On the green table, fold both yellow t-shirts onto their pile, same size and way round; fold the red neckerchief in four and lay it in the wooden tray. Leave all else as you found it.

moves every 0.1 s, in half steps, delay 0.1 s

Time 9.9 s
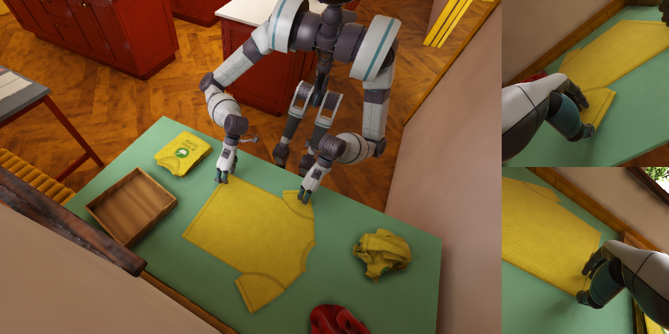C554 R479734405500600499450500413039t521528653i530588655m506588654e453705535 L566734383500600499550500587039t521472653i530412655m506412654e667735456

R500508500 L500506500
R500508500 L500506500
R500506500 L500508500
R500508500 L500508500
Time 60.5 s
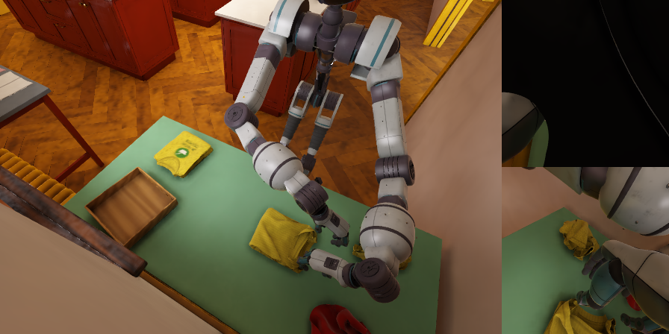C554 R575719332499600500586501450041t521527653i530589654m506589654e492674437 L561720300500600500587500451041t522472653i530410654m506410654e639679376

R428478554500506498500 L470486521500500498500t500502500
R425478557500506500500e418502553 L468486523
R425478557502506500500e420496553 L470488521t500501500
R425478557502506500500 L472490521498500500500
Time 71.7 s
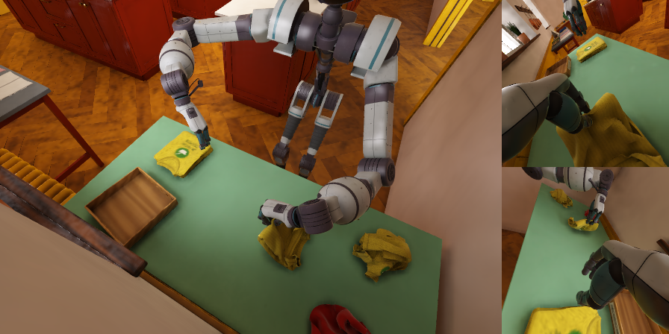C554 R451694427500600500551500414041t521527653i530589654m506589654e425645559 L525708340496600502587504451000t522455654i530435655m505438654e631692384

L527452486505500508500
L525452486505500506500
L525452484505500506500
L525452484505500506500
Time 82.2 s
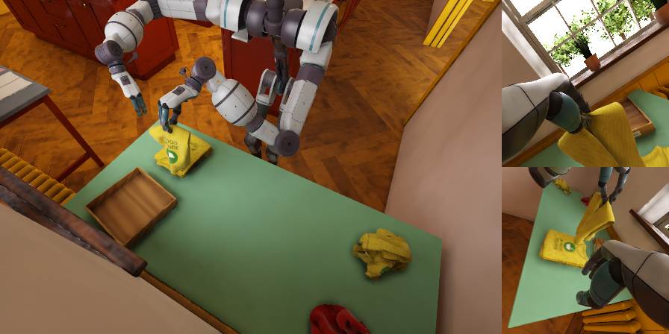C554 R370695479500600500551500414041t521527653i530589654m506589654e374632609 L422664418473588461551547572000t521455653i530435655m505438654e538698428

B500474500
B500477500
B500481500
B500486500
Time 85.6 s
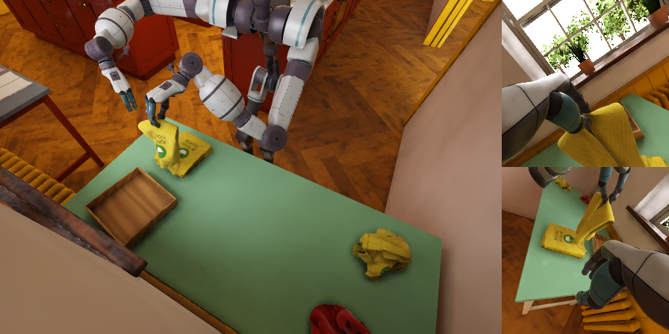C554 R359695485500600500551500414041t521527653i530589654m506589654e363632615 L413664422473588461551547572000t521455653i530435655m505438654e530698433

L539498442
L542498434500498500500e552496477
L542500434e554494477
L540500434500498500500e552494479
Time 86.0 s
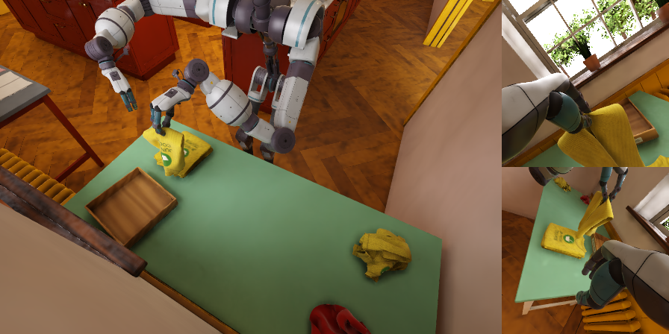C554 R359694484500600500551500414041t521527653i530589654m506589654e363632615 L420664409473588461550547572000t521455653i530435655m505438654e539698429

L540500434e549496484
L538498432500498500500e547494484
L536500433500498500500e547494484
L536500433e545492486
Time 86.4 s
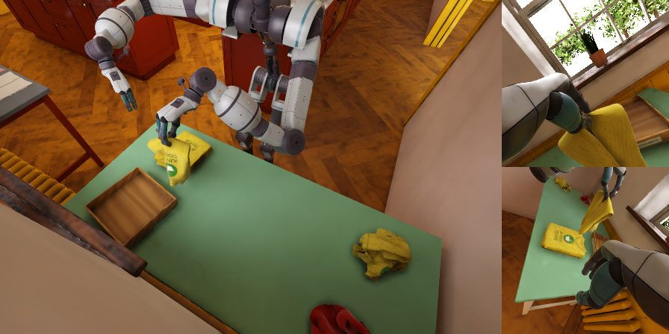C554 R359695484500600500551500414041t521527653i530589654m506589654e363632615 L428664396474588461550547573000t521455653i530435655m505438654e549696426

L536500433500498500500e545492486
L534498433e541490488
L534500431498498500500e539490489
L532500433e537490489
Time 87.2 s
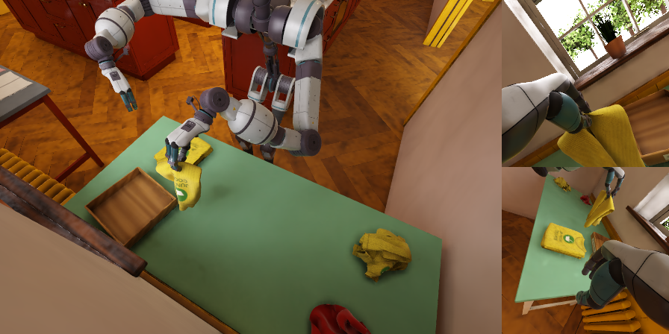C554 R359695484500600500551500414041t521527653i530589654m506589654e363632615 L441665369475588461548547575000t521455653i530435655m505438654e564692421

L530502429
L530506429498498500500
L530506427498498502500
L530508427498498502500
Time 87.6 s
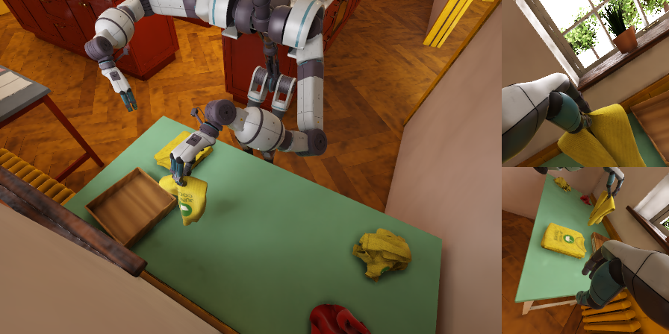C554 R359695484500600500551500414041t521527653i530589654m506589654e363632615 L447666354475588460546548575000t521455653i530435655m505438654e569691420

L530510425498498502500
L528512427498496500500e521486492
L524512428
L522512428498498502500
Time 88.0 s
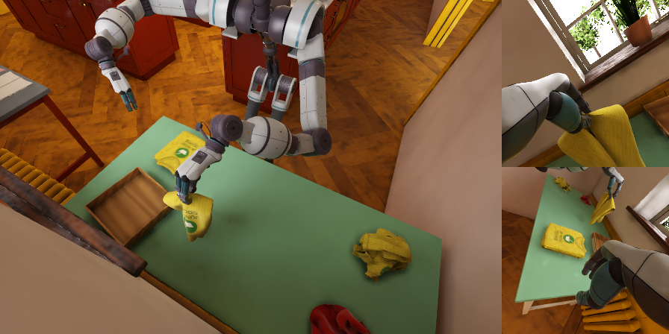C554 R359694484500600500551500414041t521527653i530589654m506589654e363632615 L453668339476588458545548575000t521455653i530435655m505438654e573688418

L520516428498498502500
L520516428
L516516428496498500500
L512518431
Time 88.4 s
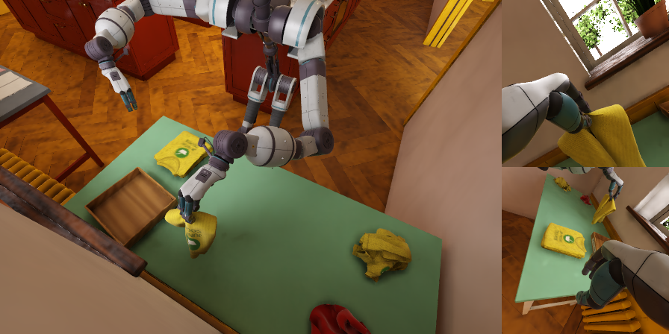C554 R359695484500600500551500414041t521527653i530589654m506589654e363632615 L456671325475587457544549575000t521455653i530435655m505438654e573686417

L506522433498498502500
L502528436
L499534438
L497532448
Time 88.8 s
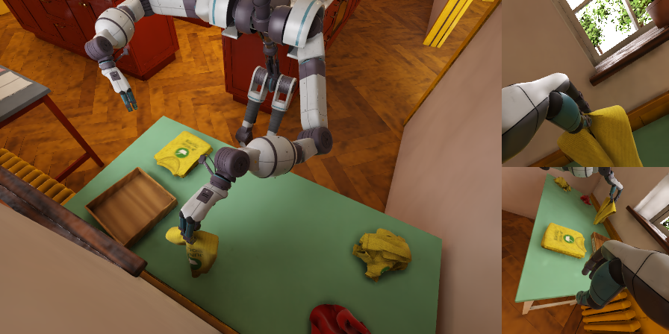C554 R359695484500600500551500414041t521527653i530589654m506589654e363632615 L457677311475587457543550575000t521455653i530435655m505438654e570684416

L495524462e488490495
L496514480
hold
hold
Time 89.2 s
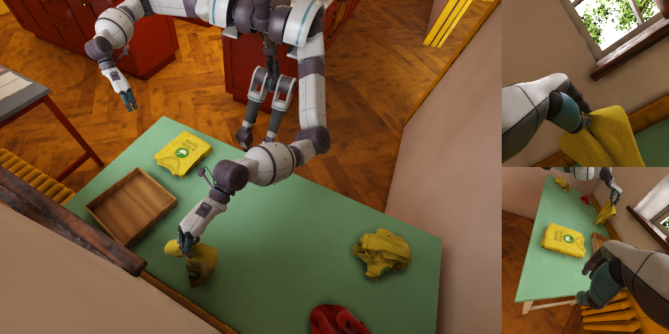C554 R359695484500600500551500414041t521527653i530589654m506589654e363632615 L457680306475587457543550575000t521455653i530435655m505438654e569683415

L500500502
hold
hold
hold
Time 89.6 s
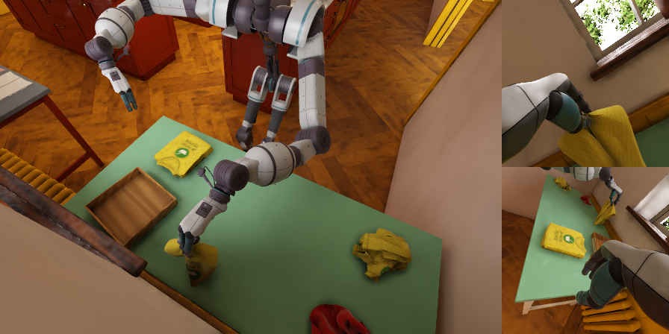C554 R359695484500600500551500414041t521527653i530589654m506589654e363632615 L457680306475587457543550575000t521455653i530435655m505438654e569683416

hold
L500500502
L505500510
L512502521
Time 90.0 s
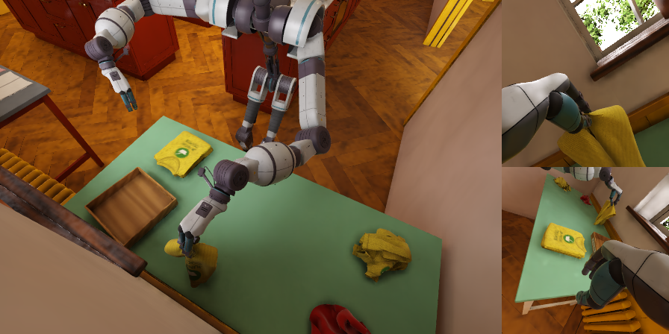C554 R359695484500600500551500414041t521527653i530589654m506589654e363632615 L457680307475587457543550575000t521455653i530435655m505438654e569683416

L521506534
L526508542
L528510546
L528512548
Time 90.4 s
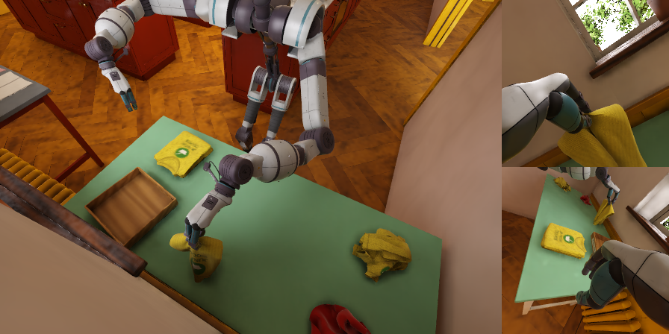C554 R359695484500600500551500414041t521527653i530589654m506589654e363632615 L462682315475586456543550575000t521455653i530435655m505438654e576688419

L526514548
L526514546
L526514546500500498500e542516516
L526516546e542514516
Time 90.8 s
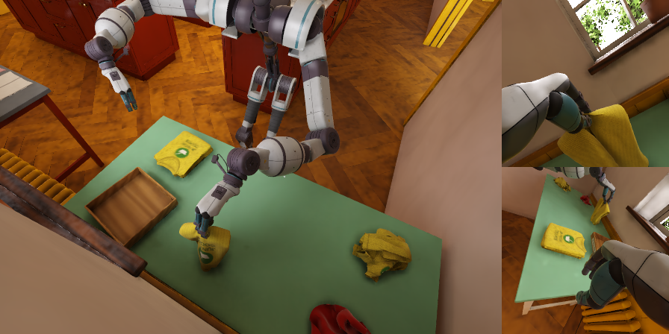C554 R359695484500600500551500414041t521527653i530589654m506589654e363632615 L467685324475586456543551575000t521455653i530435655m505438654e584692423

L526518546e540514519
L524520546e536516523
L524522546e538518523
L524522544e536518523
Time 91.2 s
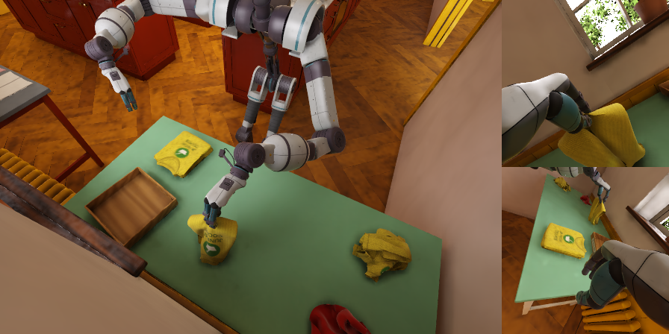C554 R359694484500600500551500414041t521527653i530589654m506589654e363632615 L472688333475586456543551575000t521455653i530435655m505438654e593696427

L524526544e536518525
L526526542e536516525
L526528542e536516527
L524530542e534516527
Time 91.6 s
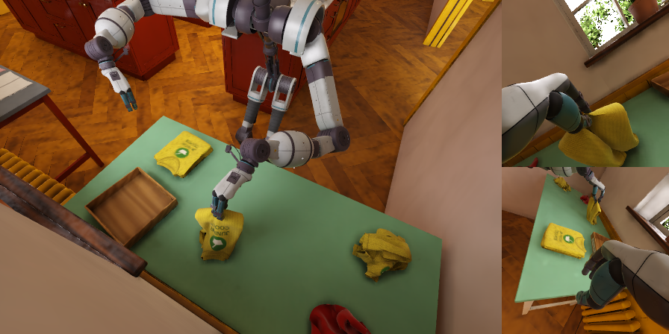C554 R359695485500600500551500414041t521527653i530589654m506589654e363633615 L477694342475586456543550575000t521455653i530435655m505438654e600699433

L522528540e534512527
L522532540
L522532540
L524532540
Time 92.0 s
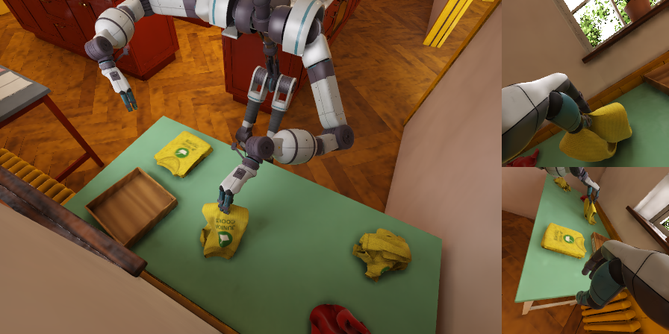C554 R359695484500600500551500414041t521527653i530589654m506589654e363632615 L482699350475586456543550575000t521455653i530435655m505438654e607702439

L524532540
L523534538
L519536538
L519536536
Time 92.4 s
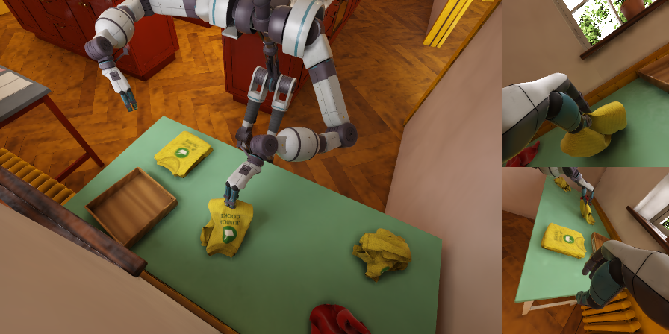C554 R359695484500600500551500414041t521527653i530589654m506589654e363632615 L486706358475586456543550575000t521455653i530435655m505438654e613705445

L517528531
L512522521
L507512511
Le506496499
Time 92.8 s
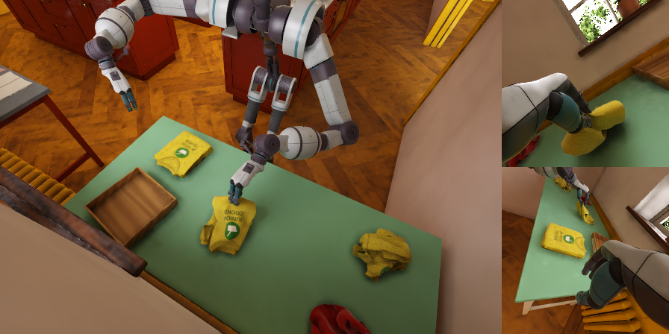C554 R359694485500600500551500414041t521527653i530589654m506589654e363632615 L489711363475586456543550575000t521455653i530435655m505438654e617707450

hold
hold
hold
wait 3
R517500490500504500500 L505508510
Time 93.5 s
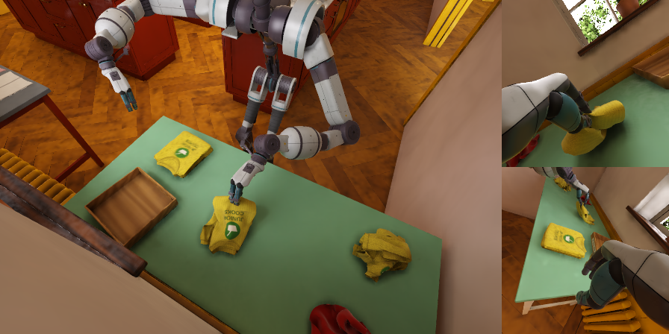C554 R359695484500600500551500414041t521527653i530589654m506589654e363632615 L489711363475587456543550575000t521455653i530435655m505438654e617706449

R538500479500508500500 L512518521
R565500464500512500500 L521528534
R580498455500516500500 L526534542
R590498450500518500500 L526536548
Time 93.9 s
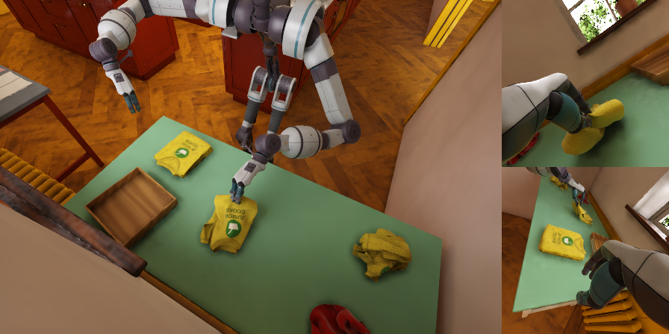C554 R368695480500600500545500411041t521527653i530589654m506589654e362635612 L492715367476587456543550575000t521455653i530435655m505438654e622708455

R592500448498518500500 L526536548
R590500450498518500500 L526532548e537500537
R590500450500518500500 L526532546502500500500
R592498450500518500500e491540443 L526526544
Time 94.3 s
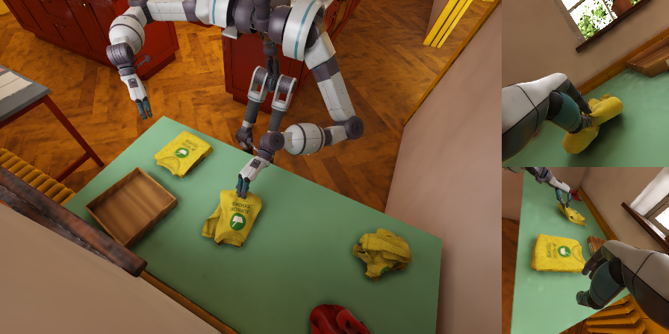C554 R386695469500600500533500406041t521527653i530589654m506589654e361643604 L497722377475586456543550575000t521455653i530435655m505438654e629709463

R592500448498518500500e492542434 L524524542
R592502450498518500500 L524520540
R592504450500518500500 L522522540
R590504450500518500500 L521516538
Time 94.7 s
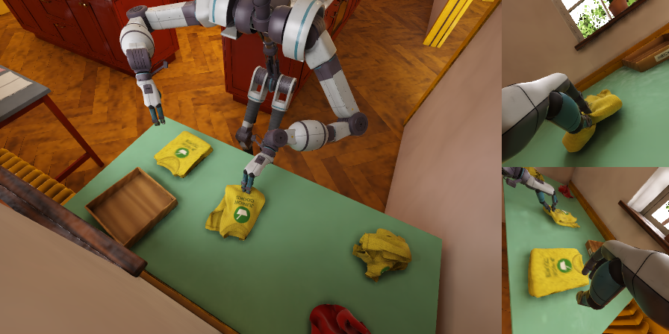C554 R404695459500600500521500402041t521527653i530589654m506589654e360652589 L502726386475587457543550575000t521455653i530435655m505438654e635709470

R590506448500518500500 L521518538
R590506448498518500500 L523516538
R590508448498520500500e517554396 L521514538
R590510450500520500500 L524512540e527490532
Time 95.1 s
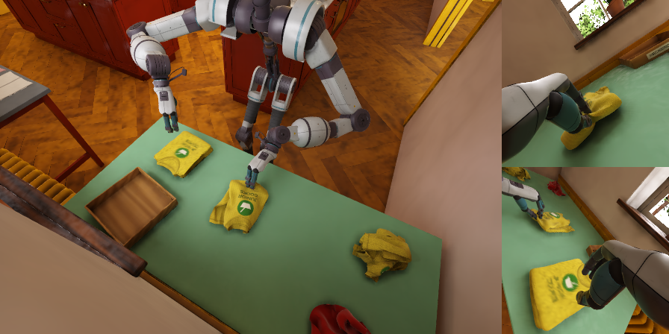C554 R422696449500600500508500400041t521527653i530589654m506589654e362664569 L506729393475587457543550575000t521455653i530435655m505437654e640709478

R590512450500518500500 L522512540e527490532
R590516450500516500500 L524512542e529490534
R590522450500516502500 L524512542e527490538
R588524450500516502500 L524510544e527488538
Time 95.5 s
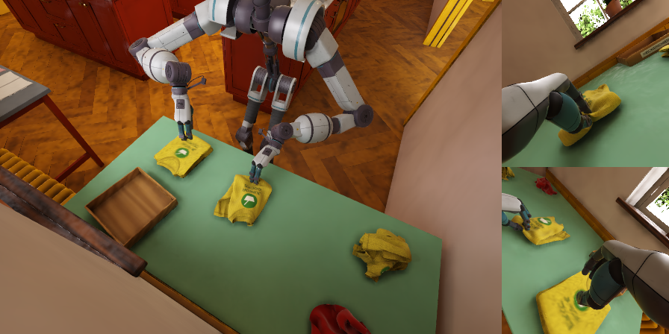C554 R440699439501600500495500400041t521527653i530589654m506589654e369675547 L511732401475587457543550576000t521455653i530435655m505437654e646707485

R584526452498516500500 L524508542e527488538
R571526462500514500500 L521508536e523490532
R552520471500510500500 L516504527e516492525
R527510484 L507502515e509494511
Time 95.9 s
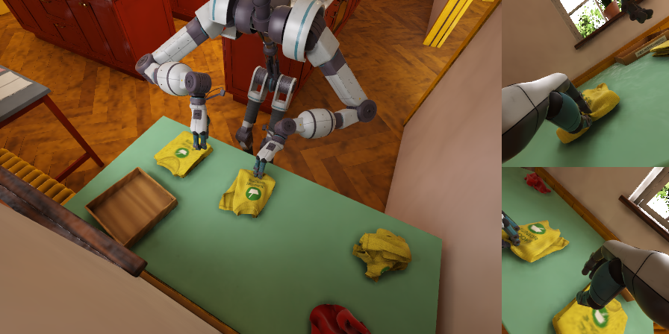C554 R455704430501600500485501401041t521527653i530589654m506589654e379682531 L515733409475587457543550575000t521455653i530435655m505437655e650705491

hold
hold
hold
hold
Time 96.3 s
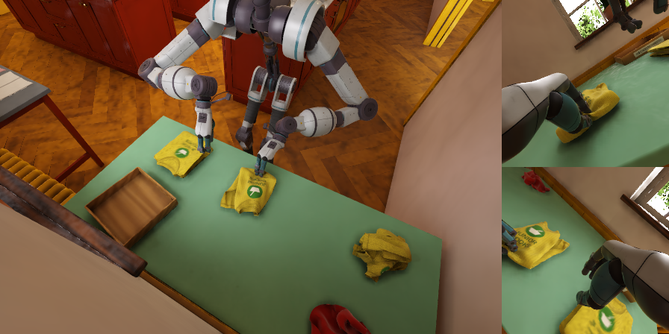C554 R457705429500600500484500401041t521527653i530589654m506589654e379683530 L516733410475587457543550575000t521455653i530435655m505437655e651704492

hold
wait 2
L502500502t502481493i500511495m501505497
L505500506t501496497i500497499m500492499
L505498508t500513499i500480501m500480500
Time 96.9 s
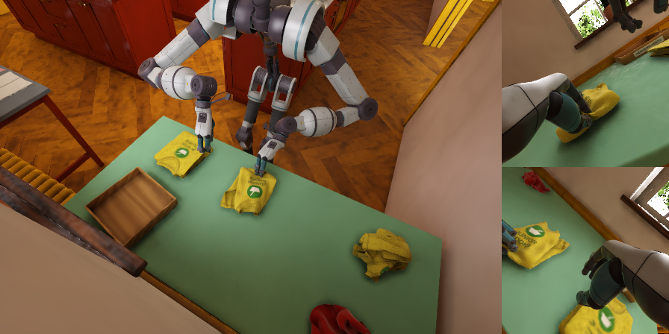C554 R457705429500600500484500401041t521527653i530589654m506589654e379683530 L516733411475587457543550576000t522454653i530434654m506435654e651704492

L505498510t500520500i499478500m500474501
L507494509t500522501i500477500m501478500
L507494509t500511501i500489500m501488500
L505492508502500498500i500496500m500497499
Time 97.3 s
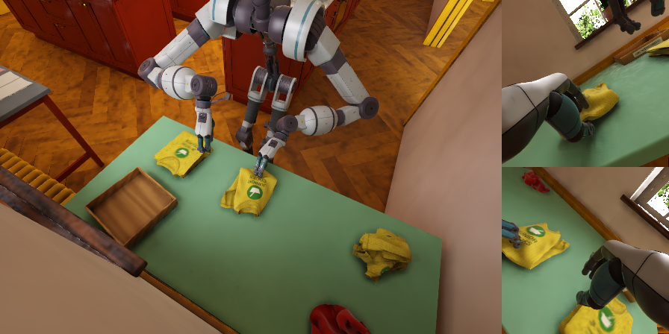C554 R457705429501600500484500401041t521527653i530589654m506589654e379683530 L518732413475587457543550576045t522475653i530409655m506409654e652703493

L505494508504500498500i500501500m500501500
L505492506504500498500t500499500
L505492508504500498500
L505490508504500498500
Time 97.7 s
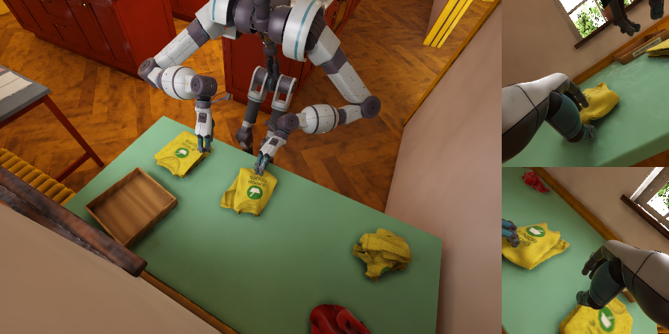C554 R457705429500600500484500401041t521527653i530589654m506589654e379683530 L519731414477588459543547577044t522474653i530410655m506410654e654701492

L505488506504500498500
L504488504504500498500
L502488504504500498500
L503488506504500498500
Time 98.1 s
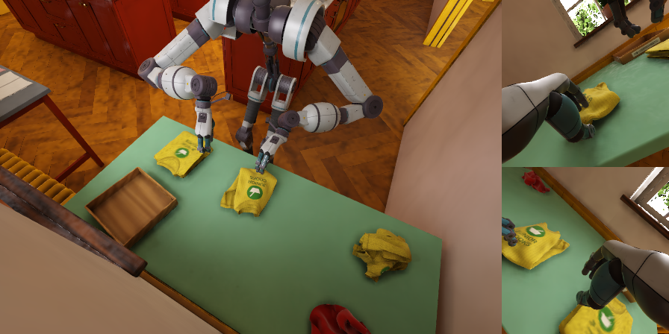C554 R457705429500600500484500401041t521527653i530589654m506589654e379683530 L520729415478590461544544578044t522474653i530410655m506410654e655699490

L503486506504500498500
L502488504
L502490500502500498500
hold
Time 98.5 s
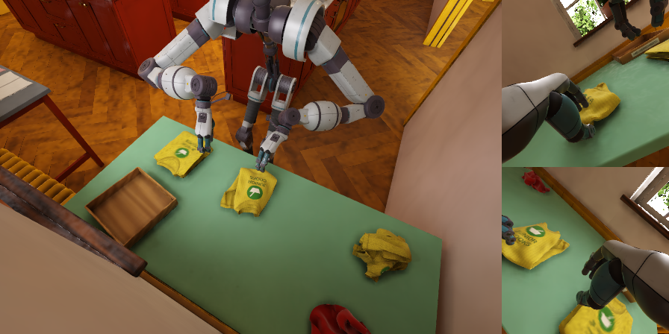C554 R457705429500600500484500401041t521527653i530589654m506589654e379683530 L520726416479591463545543579044t522474653i530410655m506410654e655698487

hold
hold
L506486495506500497500
L511470491513500493500e509460445
L515460485517500490500e512448429
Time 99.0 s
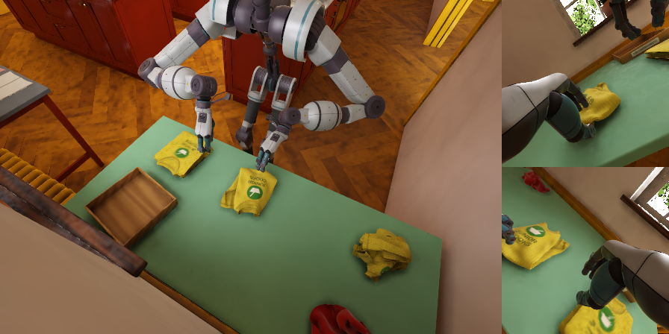C554 R457705429500600500484500401041t521527653i530589654m506589654e379683530 L521724416480592465545540580044t522474653i530410655m506410654e656694483

L511474487
L505492493506500497500
hold
hold
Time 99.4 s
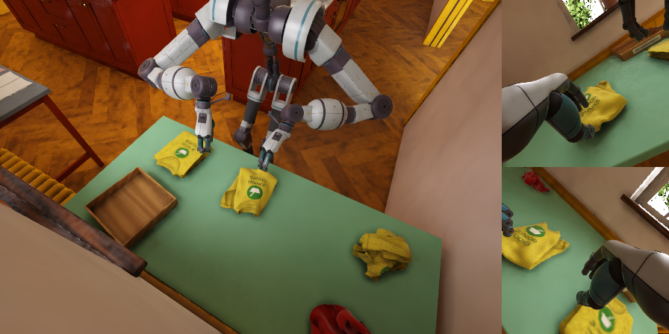C554 R457705429500600500484500401041t521527653i530589654m506589654e379683530 L523721414484595472547532582044t522474653i530410655m506410654e657689476

hold
hold
B496502500
B484506500
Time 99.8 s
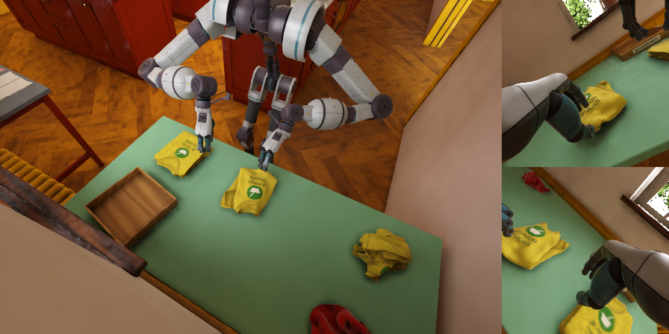C554 R457705429500600500484500401041t521527653i530589654m506589654e380683530 L523720414484595472547532582044t522474653i530410655m506410654e657690477

B469512501
R509494507498500502500 B457516501
L509494509 B455517501
B462514501
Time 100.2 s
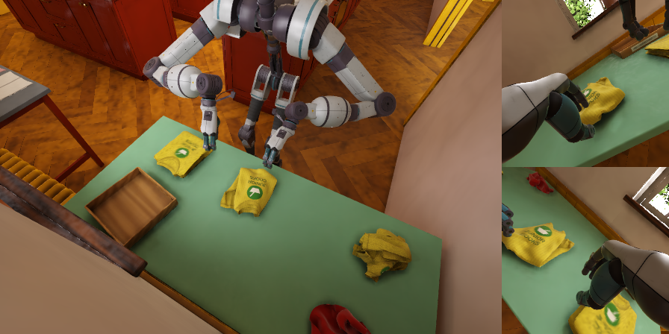C554 R468705437500600500484500401041t521527653i530589654m506589654e392683540 L533721422484595472546532582044t522474653i530410655m506410654e669690487

B479508501
hold
hold
hold
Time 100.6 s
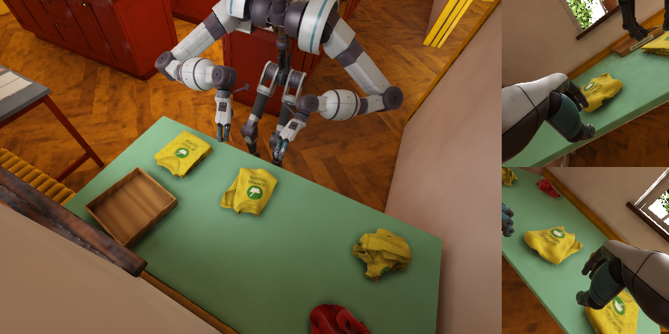C554 R475704443499600499484499401041t521527653i530589654m506589654e396683543 L541720429484594471546533582044t522474653i530410655m506410654e674690491

hold
hold
hold
R498502498
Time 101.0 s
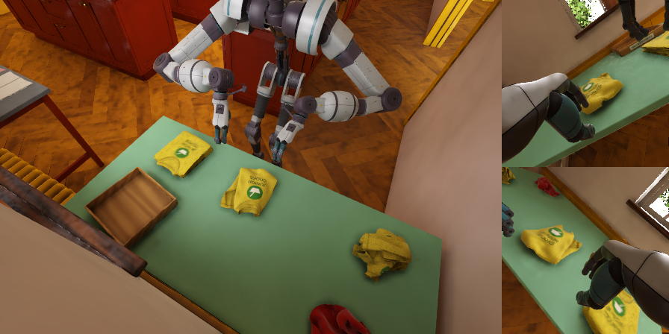C554 R475704442500600500484500401041t521527653i530589654m506589654e396683543 L540720428484595472546533582044t522474653i530410655m506410654e674690491

hold
hold
hold
L505494486502502500500
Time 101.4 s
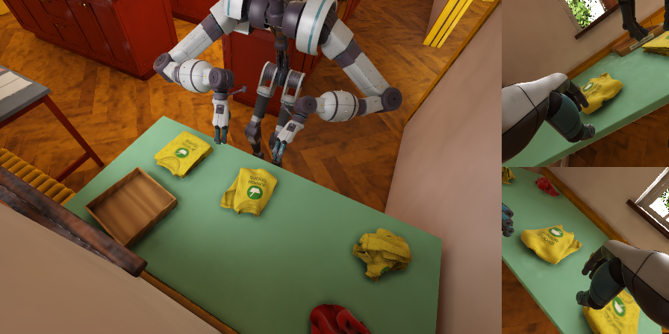C554 R474705442500600500484500401041t521527653i530589654m506589654e396683543 L540720428484595472546532583044t522474653i530410655m506410654e674690491

L507488465504506498500
L509482439508510495500
L511478423509512493500
L514476412509514493500
